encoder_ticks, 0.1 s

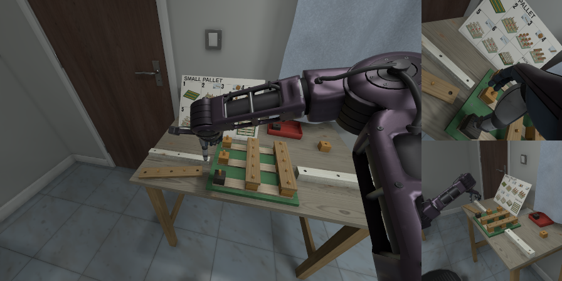R joints 120 16 -115 104 76 -70 98, 524 11 149, 1 1 -100, 99 -13 1, 57, tips 13 4 105, 20 74 106, 5 74 105, -8 34 56, -18 33 50. Torso joints 550. Base. Camera 137 -1 489, 79 0 -62, 0 -100 0
3411,2235,737,3228,2909,1252,3167,57,13,4,105,20,74,106,5,74,105,-8,34,56,-18,33,50,550,0,0,2048

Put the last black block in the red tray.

3409,2292,692,3304,2867,1254,3225,57,13,4,105,20,74,106,5,74,105,-8,34,56,-18,33,50,550,0,0,2048
